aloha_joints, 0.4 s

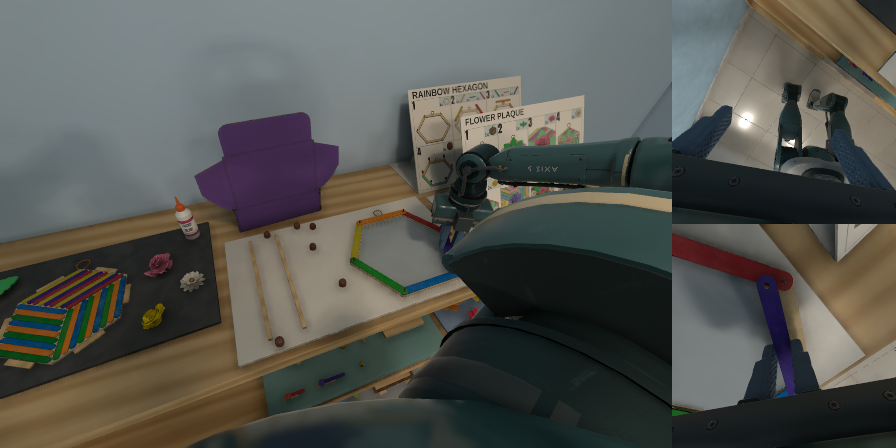R joints 75 105 -99 104 -92 66 -130, 265 -556 48, 0 1 -100, -77 -63 0, 17. L joints -13 127 45 132 -45 85 -121, 275 220 331, 0 0 -100, 0 -100 0, 110. Torso joints 410. Base. Head -41 42. Camera 92 -55 524, 56 -49 -67, -66 -75 0
[-0.228, 2.210, 0.794, 2.301, -0.791, 1.479, -2.115, 1.00, 1.302, 1.829, -1.723, 1.815, -1.598, 1.157, -2.271, 0.15, 0.410, 0.000, 0.000, 0.000, -0.721, 0.736]

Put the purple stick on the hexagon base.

[-0.228, 2.210, 0.794, 2.301, -0.791, 1.479, -2.115, 1.00, 1.293, 1.848, -1.733, 1.807, -1.591, 1.140, -2.299, 0.10, 0.410, 0.000, 0.000, 0.000, -0.720, 0.736]
